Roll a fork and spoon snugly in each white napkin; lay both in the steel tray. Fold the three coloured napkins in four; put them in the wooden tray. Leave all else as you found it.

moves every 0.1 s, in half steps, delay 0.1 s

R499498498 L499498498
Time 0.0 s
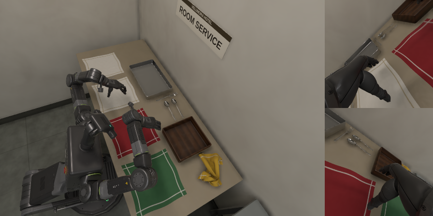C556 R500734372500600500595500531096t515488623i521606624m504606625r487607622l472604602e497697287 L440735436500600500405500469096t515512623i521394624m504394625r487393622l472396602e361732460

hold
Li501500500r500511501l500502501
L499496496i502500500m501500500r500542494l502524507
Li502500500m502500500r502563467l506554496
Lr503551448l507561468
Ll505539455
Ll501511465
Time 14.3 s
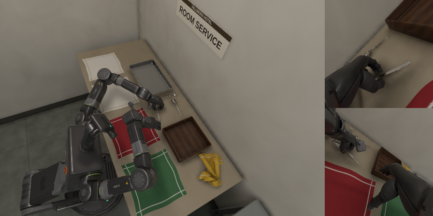C556 R500734372500600500595500531096t515488623i521606624m504606625r487607622l472604602e497696288 L514763427500600500404500473023t515472624i524433625m506434625r490460566l479461559e420715459

Lt500499500i500502500m500501500r500500501l500500501
Lt500496499i500503499m500502499r500500499l500500499
Lt500502500i501500500m500499500r499500500l501500500
Lt500498500i500502500m500502500r500500499
Lt500497500i499502500m500503500r500499498l500500498
Lt500495499r500500497l500500497
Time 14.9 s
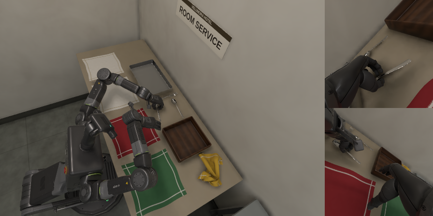C556 R500734372500600500595500531096t515488623i521606624m504606625r487607622l472604602e497696288 L514763428500600501403500475016t515468624i524437625m506438625r490460565l479461559e420715459

Lt500502500i500500501m500499500r500500501l500500501
Lt500499500i500502500m500501500r500500501l500500501
Lt500502501i501501500m500501501r500500503l500500502
Lt500499501i500506500m500504501
Lt500498501m500504500
Lt500497501i500505500m500505500
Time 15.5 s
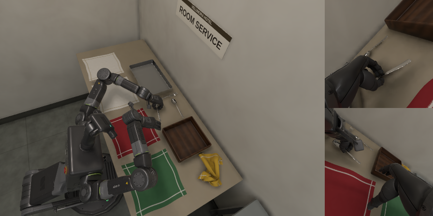C556 R500734372500600500595500531096t515488623i521606624m504606625r487607622l472604602e497696288 L514763428500600501403500475010t515466624i524441626m506441625r490460566l478461559e420715459

Lt500496500i500506500m500505500
Lt500495500i500506500m500505500
Lt500498499i500502499m500501499
Lt500493497i499502498m500501498r500500499l501500499
Lt501490497i499502498m500502498r500500497l501500497
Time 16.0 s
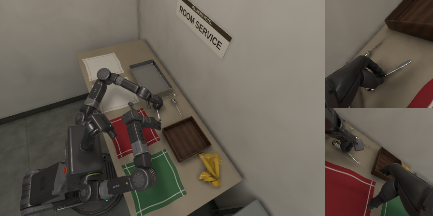C556 R500734372500600500595500531096t515488623i521606624m504606625r487607622l472604602e497696288 L514763428500600501403500475003t515465625i524447626m506446625r490460566l478461559e420715459

Li499503499
Lt501493498m500504499r500500497
Li499505498r500500497l500500498
Ll500499498
Lr500500497l500499498
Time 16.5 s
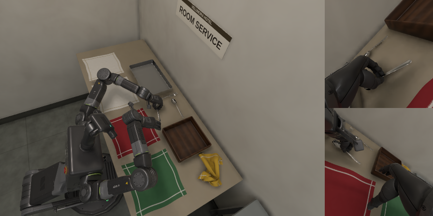C556 R500734372500600500595500531096t515488623i521606624m504606625r487607622l472604602e497696288 L514763428500600501403500475002t515463624i524446626m507446625r490460562l479461555e420715459

hold
Lt501492498i499503499r500499498l500499498
hold
L499494496
L499488496r500499499
L499482498e504500499
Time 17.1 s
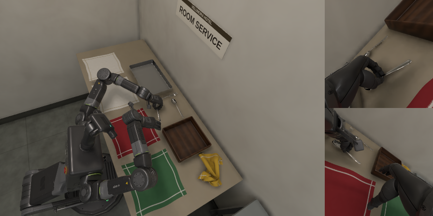C556 R500734372500600500595500531096t515488623i521606624m504606625r487607622l472604602e497696288 L514763428500600501403500475002t515463624i523446625m507446625r490459559l478459553e420715459

L498474499e502500499
L498466499
L499460498500500500500
L499472496
L499488496
